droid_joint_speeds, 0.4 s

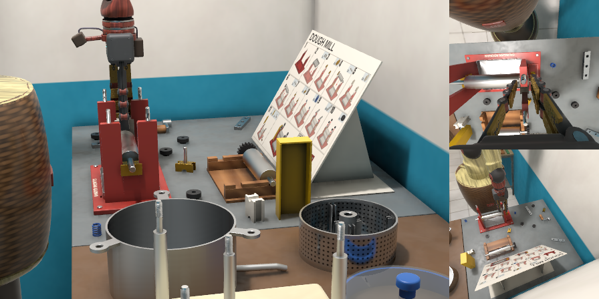R joints -11 -4 44 121 -1 19 17, 360 61 129, 0 0 -100, 11 99 0, 33. Torso joints 265. Camera 126 -1412 523, 28 91 -30, 95 -30 -1

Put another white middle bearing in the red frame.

[0.00, -0.06, -0.05, 0.03, 0.00, 0.08, 0.00, 0.75, 0.000]
